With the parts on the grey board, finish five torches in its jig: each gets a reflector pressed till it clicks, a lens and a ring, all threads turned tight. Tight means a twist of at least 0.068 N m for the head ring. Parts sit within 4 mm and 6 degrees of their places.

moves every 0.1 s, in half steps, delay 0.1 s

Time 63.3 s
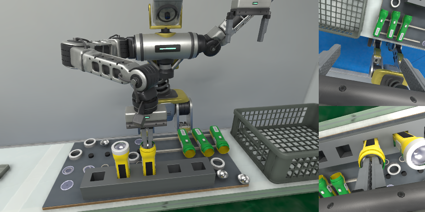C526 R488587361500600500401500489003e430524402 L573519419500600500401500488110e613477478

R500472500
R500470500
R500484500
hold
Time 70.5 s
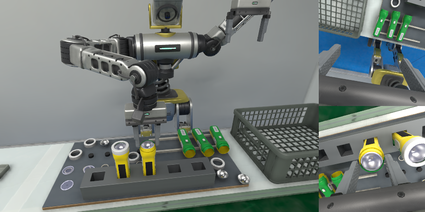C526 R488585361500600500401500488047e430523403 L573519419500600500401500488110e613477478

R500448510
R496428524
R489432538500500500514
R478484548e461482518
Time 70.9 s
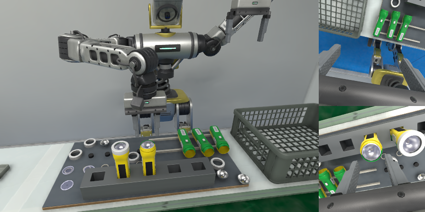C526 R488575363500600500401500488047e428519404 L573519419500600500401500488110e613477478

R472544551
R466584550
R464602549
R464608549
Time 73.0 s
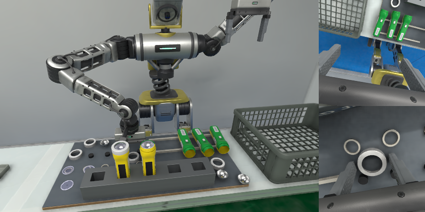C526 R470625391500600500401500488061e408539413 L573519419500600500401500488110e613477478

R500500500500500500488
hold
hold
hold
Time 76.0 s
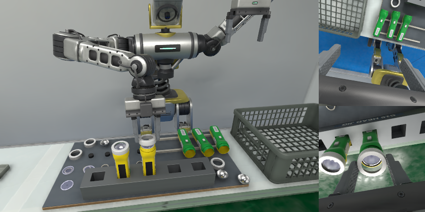C526 R488582362503598481599501517051e423518405 L573519419500600500401500488110e613477478

R500506500
R500512500
R501510496
R502504492502500500500
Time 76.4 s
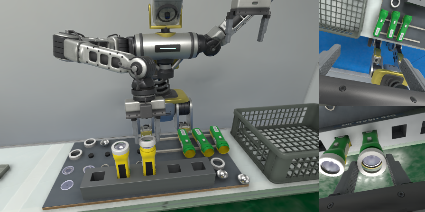C526 R488583362503598481599500517051e423519405 L573519419500600500401500488110e613477478

R502502492510500500500
R501504496516500502500
R500504498520500503500
R500506500522498503500
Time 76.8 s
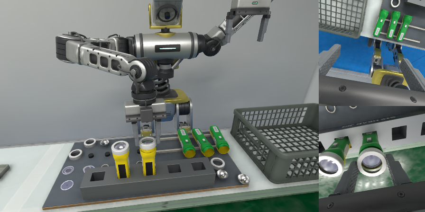C526 R488584360502599489599500517051e426520404 L573519419500600500401500488110e613477478

R500506502516500504500
R499506504508500502500
R499508504
R500508502
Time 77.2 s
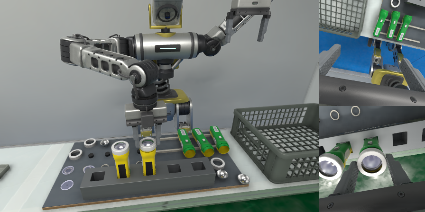C526 R488585361500600500599500517051e430522403 L573519419500600500401500488110e613477478

R500506500
hold
hold
R498504500500544500500e504490499
R498504500502588500500
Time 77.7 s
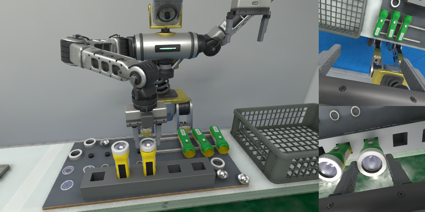C526 R488585361500600500599500517051e430522403 L573519419500600500401500488110e613477478

R500504500500606500500
R500504500500608500500e502492500
R498504500500608500500
R498504500500606500500
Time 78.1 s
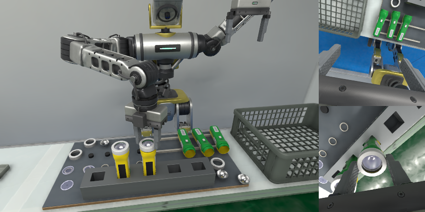C526 R488586361500600500585500448051e430520403 L573519419500600500401500488110e613477478

R498504500500606500500
R498504500500606500500e502492500
R500504500500608500500
R500504500500608500500e504488501
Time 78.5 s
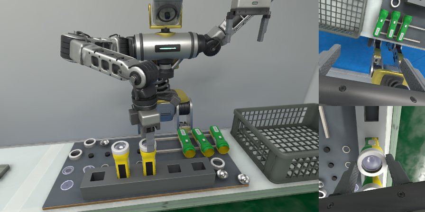C526 R488586361500600500523500403051e431519403 L573519419500600500401500488110e613477478

R498504500500606500500
R498504500500606500500
R498504500500608500500e502494500
R498504500500608500500
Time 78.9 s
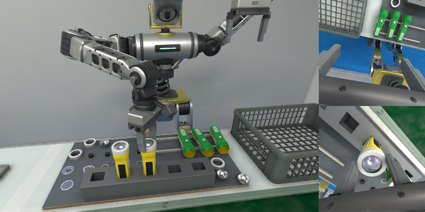C526 R488586361500600500447500415051e431517403 L573519419500600500401500488110e613477478

R498504500500606500500e506490499
R498504500500606500500
R498504500500606500500e506490499
R500504500500606500500
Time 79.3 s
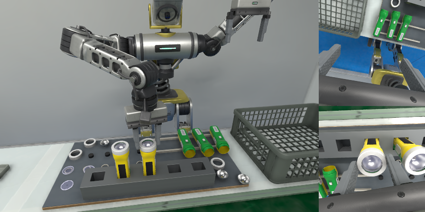C526 R488586361500600500402500479051e432515403 L573519419500600500401500488110e613477478

R500504500500608500500e508488500
R498504500500608500500
R498504500500606500500
R498504500500606500500e508486502
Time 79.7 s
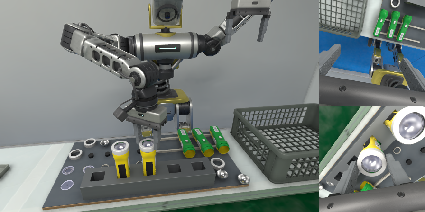C526 R488586361500600500417500556051e433513404 L573519419500600500401500488110e613477478

R498504500500606500500
R500504500500606500500
R500504502500606500500e510482502
R498504500502592500508
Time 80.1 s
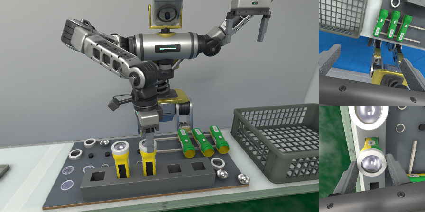C526 R488586361500600500482500598051e434510404 L573519419500600500401500488110e613477478

R498504500502518500500
R500502500500440500500
R500500500498404500500
R500498500498396500500e494508499
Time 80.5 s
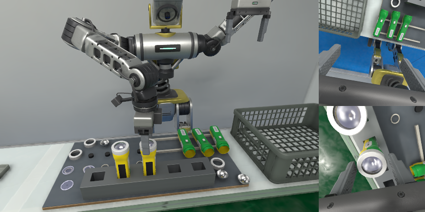C526 R488587361500600501498499600059e435510404 L573519419500600500401500488110e613477478

R500500500500396500500
R502500500500396500500
R500500500500398500500e496508499
R500500500500398500500
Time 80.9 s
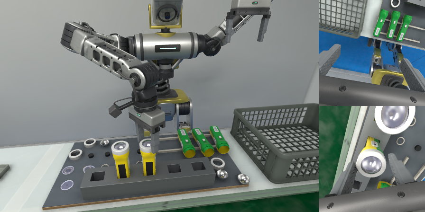C526 R488587361500600500428500569059e433513404 L573519419500600500401500488110e613477478

R500500500500396500500
R498502500500396500500
R498500500500396500500e496508499
R500500500500398500500
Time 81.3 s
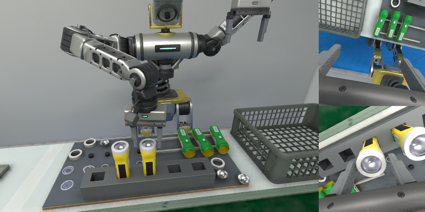C526 R488587361500600500400500499059e432515403 L573519419500600500401500488110e613477478

R502498500500398500500
R500500500500396500500e498506500
R500502500500396500500
R500500500500410500490
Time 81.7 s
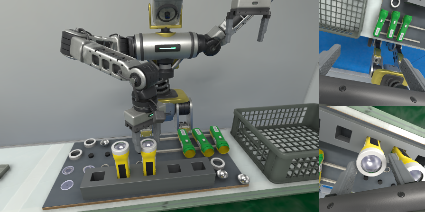C526 R488586361500600500430500429059e431517403 L573519419500600500401500488110e613477478

R500500500500482500500
R500500500500560500500e501488502
R500500500500594500500
R500500500500600500500
